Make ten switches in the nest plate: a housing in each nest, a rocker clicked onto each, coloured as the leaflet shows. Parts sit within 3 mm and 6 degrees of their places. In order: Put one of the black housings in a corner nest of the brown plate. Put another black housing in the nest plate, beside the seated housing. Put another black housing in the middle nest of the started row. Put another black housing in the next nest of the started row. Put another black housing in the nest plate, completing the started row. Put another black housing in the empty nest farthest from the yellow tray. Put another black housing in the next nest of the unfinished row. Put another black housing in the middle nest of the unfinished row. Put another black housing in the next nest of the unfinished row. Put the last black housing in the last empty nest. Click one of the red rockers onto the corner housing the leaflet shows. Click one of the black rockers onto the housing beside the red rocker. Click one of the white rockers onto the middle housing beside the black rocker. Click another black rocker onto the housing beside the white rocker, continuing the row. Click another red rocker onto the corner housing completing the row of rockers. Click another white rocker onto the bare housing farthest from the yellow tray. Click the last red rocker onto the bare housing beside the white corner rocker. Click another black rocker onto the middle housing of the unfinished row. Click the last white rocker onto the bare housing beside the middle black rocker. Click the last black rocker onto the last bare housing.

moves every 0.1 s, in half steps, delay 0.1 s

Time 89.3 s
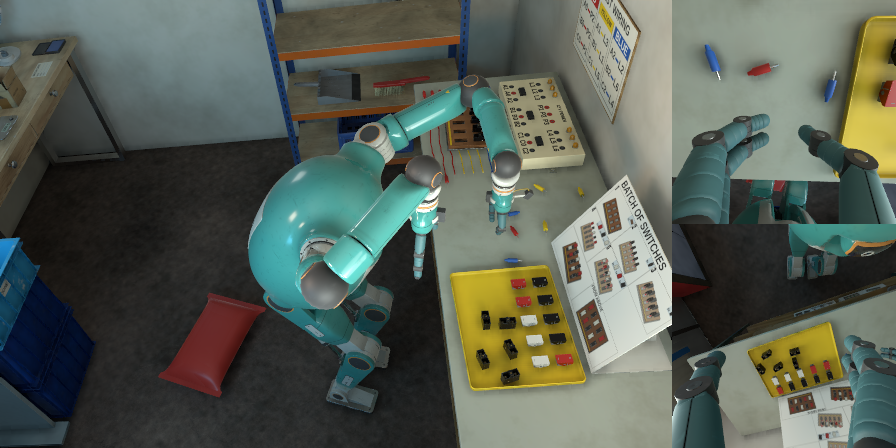C547 R521756462500600500529500596126t500425646i512574647m488574647e469723415 L581819525500600501496501400031t500525645i512477646m488476646e573754598

L492500369497498499500
L489502369
L491500368
L491500368499498498500
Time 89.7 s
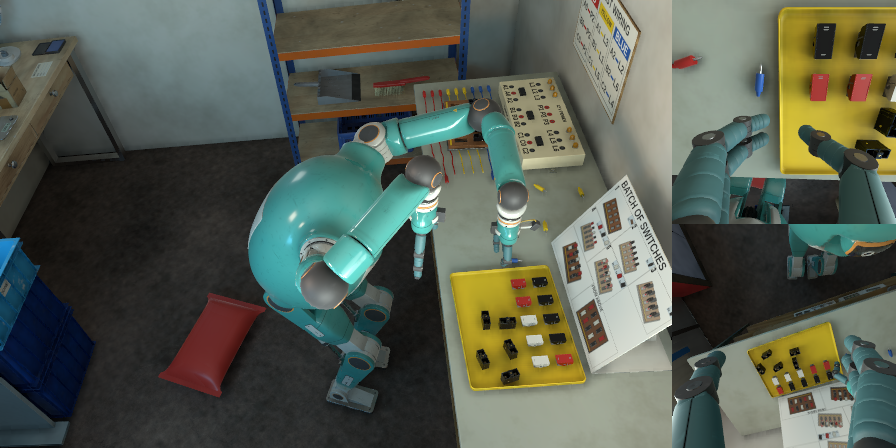C547 R521756462500600500529500596126t500425646i512574647m488574647e469723415 L579819496499600501497501400031t500525645i512477646m488476646e575756570

L492500369
L492500374
L494502391
L495506420496500497500
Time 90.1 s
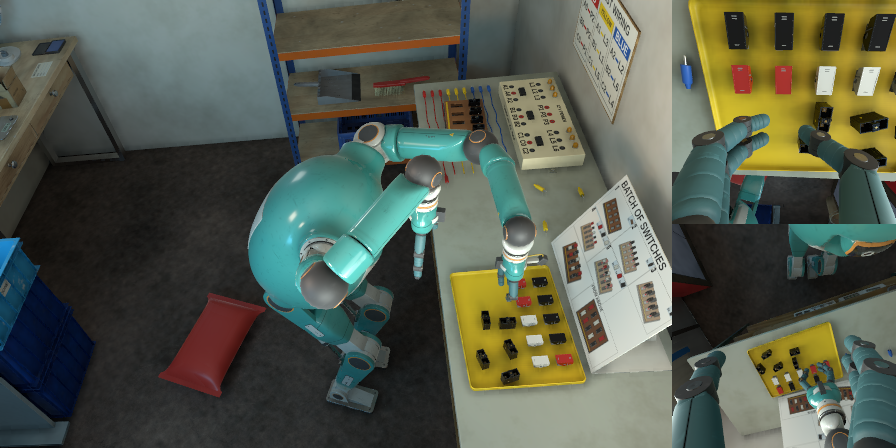C547 R521756462501600500529500596126t500425646i512574647m488574647e469723415 L577819468499600501498501400031t500525645i512477646m488476646e567759541

L500514451
L502524479
L502528495
L500520500
